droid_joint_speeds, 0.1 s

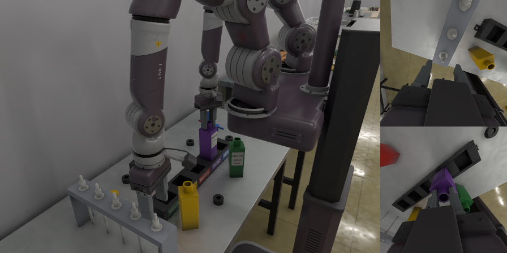R joints -35 29 35 110 7 6 54, 304 -14 199, -1 1 -100, -44 -90 -1, 28. L joints 68 20 37 113 -1 10 -56, 171 459 231, 0 0 -100, 18 -98 0, 56. Torso joints 867. Base. Camera -178 809 688, 50 -73 -46, -83 -55 -3

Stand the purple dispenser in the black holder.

[0.00, 0.02, 0.03, -0.02, 0.04, -0.03, -0.04, 0.98, 0.00, 0.00, 0.00, 0.00, 0.00, 0.00, 0.00, 0.40, 0.000, 0.000, 0.000, 0.00]
